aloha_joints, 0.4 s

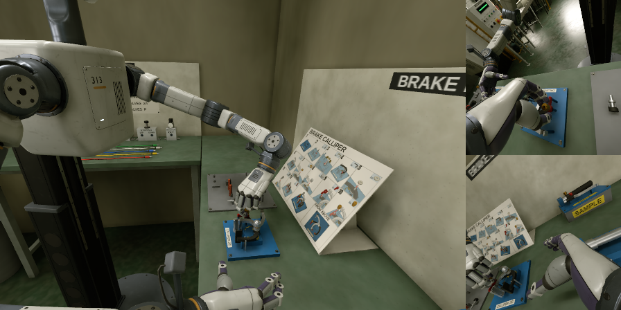R joints -2 40 -4 93 105 -37 5, 538 -263 84, 18 91 -37, 98 -20 0, 96, tips 15 -12 123, 21 106 124, 4 106 125, -13 107 122, -28 104 102. L joints 69 9 -82 55 107 -82 -92, 535 -23 67, 0 2 -100, 69 72 1, 20, tips 15 -29 124, 24 -64 125, 6 -65 126, -10 -40 66, -21 -39 59. Torso joints 792. Base. Camera 520 -575 474, -6 93 -37, 100 8 2
[1.201, 0.149, -1.427, 0.968, 1.860, -1.437, -1.600, 0.21, 0.015, -0.029, 0.124, 0.024, -0.064, 0.125, 0.006, -0.065, 0.126, -0.010, -0.040, 0.066, -0.021, -0.039, 0.059, -0.038, 0.701, -0.078, 1.620, 1.835, -0.639, 0.091, 1.00, 0.015, -0.012, 0.123, 0.021, 0.106, 0.124, 0.004, 0.106, 0.125, -0.013, 0.107, 0.122, -0.028, 0.104, 0.102, 0.792, 0.000, 0.000, 0.000]

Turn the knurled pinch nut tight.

[1.177, 0.413, -1.495, 1.443, 1.581, -0.890, -0.609, 0.21, 0.015, -0.029, 0.125, 0.024, -0.065, 0.125, 0.006, -0.064, 0.126, -0.010, -0.040, 0.066, -0.021, -0.039, 0.058, -0.038, 0.702, -0.077, 1.620, 1.835, -0.640, 0.093, 1.00, 0.015, -0.012, 0.123, 0.021, 0.106, 0.124, 0.004, 0.106, 0.125, -0.013, 0.107, 0.122, -0.028, 0.104, 0.102, 0.791, 0.000, 0.000, 0.000]
